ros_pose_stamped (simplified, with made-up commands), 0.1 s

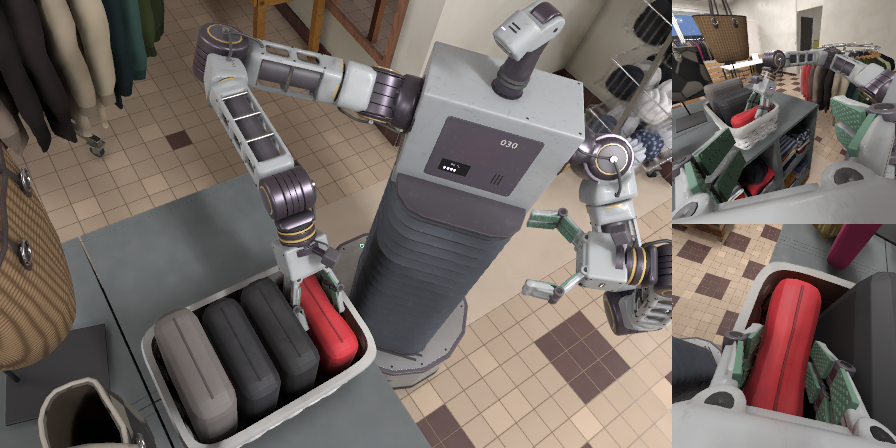R 556 -256 1143, 40 42 -81, 72 -69 0, 63. L 426 57 1312, 1 -97 -26, -97 -7 22, 112. Camera 969 -246 2015, -57 -2 -82, -24 96 15
right_pose: {position: {x: 0.5560, y: -0.2557, z: 1.1434}, orientation: {x: -0.875, y: -0.375, z: -0.282, w: 0.119}}
right_gripper: {position: 0.0633}
left_pose: {position: {x: 0.4260, y: 0.0574, z: 1.3117}, orientation: {x: 0.623, y: -0.490, z: 0.380, w: 0.477}}
left_gripper: {position: 0.1120}

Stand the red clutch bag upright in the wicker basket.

right_pose: {position: {x: 0.5525, y: -0.2593, z: 1.1698}, orientation: {x: -0.875, y: -0.375, z: -0.284, w: 0.119}}
left_pose: {position: {x: 0.4259, y: 0.0574, z: 1.3118}, orientation: {x: 0.622, y: -0.490, z: 0.381, w: 0.477}}
